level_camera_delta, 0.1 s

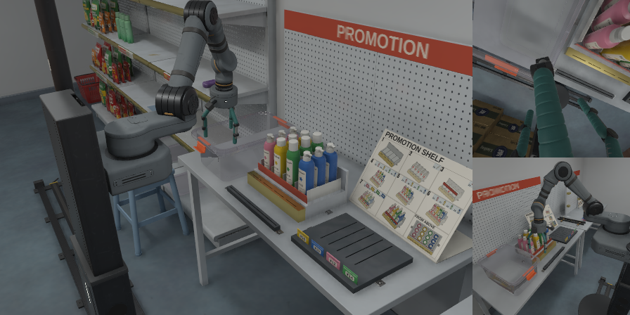R -85 729 1621, -7 99 9, 99 6 13, 124. Base. Camera 944, -2 45 89, 100 5 0

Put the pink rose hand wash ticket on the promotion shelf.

R456512529497480496500 B500500500
